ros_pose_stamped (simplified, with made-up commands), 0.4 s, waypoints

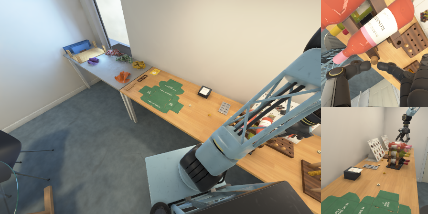R 115 -598 274, -1 0 -100, -12 -99 0, 13, tips 0 -20 158, 30 125 157, 0 16 160, -30 121 160. Base. Camera 14 185 922, 61 -14 -78, -23 -97 0
pose: {position: {x: 0.1147, y: -0.5979, z: 0.2738}, orientation: {x: -0.998, y: 0.061, z: 0.007, w: 0.001}}
gripper: {position: 0.0134}
thumb: {thumb_x: 0.0000, thumb_y: -0.0205, thumb_z: 0.1582}
index: {index_x: 0.0303, index_y: 0.1246, index_z: 0.1571}
middle: {middle_x: 0.0000, middle_y: 0.0162, middle_z: 0.1598}
ring: {ring_x: -0.0303, ring_y: 0.1213, ring_z: 0.1601}
base: {forward: 0.0000, left: 0.0000, turn_left: 0.000}

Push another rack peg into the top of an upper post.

pose: {position: {x: 0.1149, y: -0.5978, z: 0.2708}, orientation: {x: -0.998, y: 0.061, z: 0.007, w: 0.001}}
gripper: {position: 0.0011}
thumb: {thumb_x: 0.0000, thumb_y: -0.0148, thumb_z: 0.1582}
index: {index_x: 0.0303, index_y: 0.1243, index_z: 0.1579}
middle: {middle_x: 0.0000, middle_y: 0.0085, middle_z: 0.1599}
ring: {ring_x: -0.0303, ring_y: 0.1235, ring_z: 0.1575}
base: {forward: 0.0001, left: 0.0000, turn_left: 0.000}
